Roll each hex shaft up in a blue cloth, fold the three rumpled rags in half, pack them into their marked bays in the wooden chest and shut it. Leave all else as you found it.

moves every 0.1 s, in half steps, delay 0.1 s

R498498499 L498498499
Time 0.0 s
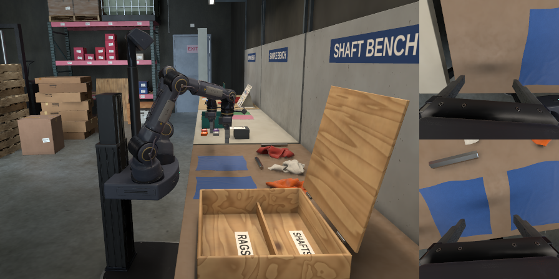C514 R522602667500600500491500400110e461524622 L504612772500600500490500400110e438519747

B501504502
B504516506
B508532511
L500502504 B512545515
R499500506 B514553518
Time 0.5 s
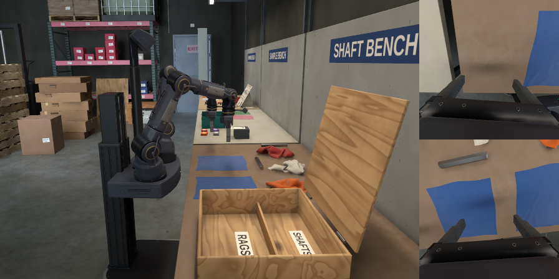C514 R526602681500600500494500400110e467524634 L505612785500600500493500400110e440519758

B514557520
B513552518
B511544516
B508532512
B504517506
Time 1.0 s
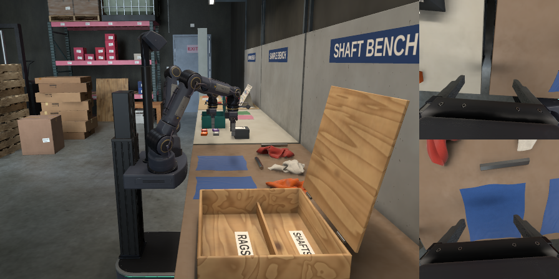C514 R533602713500600499500499400110e476523662 L506612816500600500499500400110e442519784

hold
hold
hold
hold
hold
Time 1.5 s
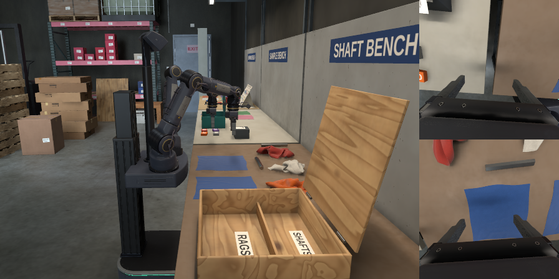C514 R533602714500600500500500400110e477524663 L506612817500600500499500400110e442519785

hold
hold
R520504483500484500460
R541508472500470500460
R552512464500462500460
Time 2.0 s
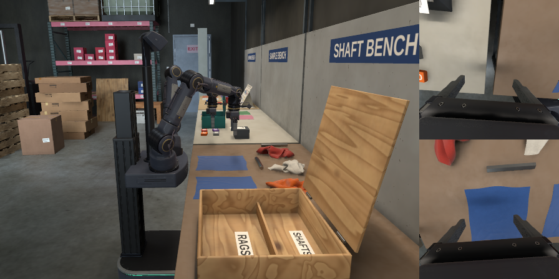C514 R537603712500600499511500401109e480525662 L506612817500600500499500400110e442519785

R549514466500462500500
R546516467501462498460
R546516467501462498472
R543518468501462498500
R540520471500462500500
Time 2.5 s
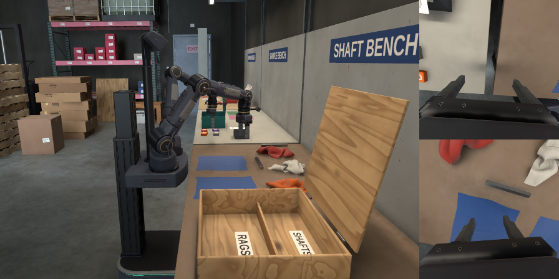C514 R550607703500600500544500410052e488530659 L506612817500600500499500400110e442519785

R536520474500462500500
R536522474500462500500
R535522475501462498500
R532524476501462498500
R529526479500462500500
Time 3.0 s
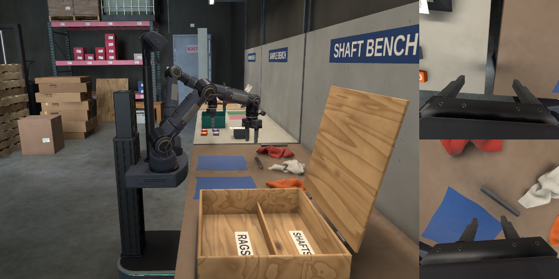C514 R560613697500600500572500430052e495536657 L506612817500600500499500400110e442519785

R526526480500462500500
R523528481500462500500
R522526484501462498500
R519528485501462498500
R515530488500462500500
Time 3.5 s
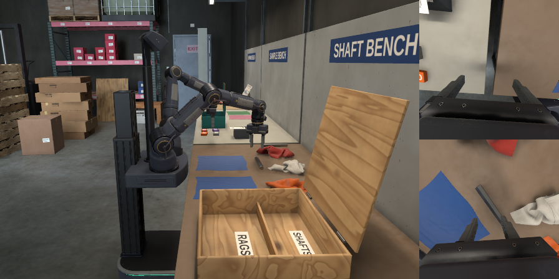C514 R566621693500600500591500459052e501542654 L506612817500600500499500400110e442519785

R513530488500462500500
R512530490501462498500
R508530493501462498500
R505530496500464500500
R502534496500472500500
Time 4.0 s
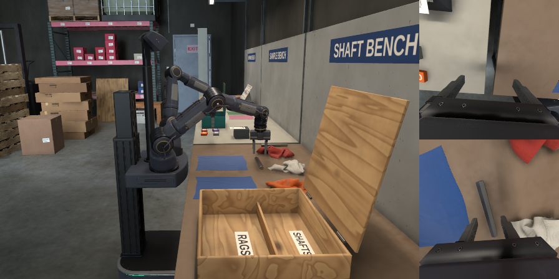C514 R569629691500600500600500492052e505547653 L506612817500600500499500400110e442519785

R499534497501480498500
R497536496500490500500
R498540499500496500500
R498544499
R498540499
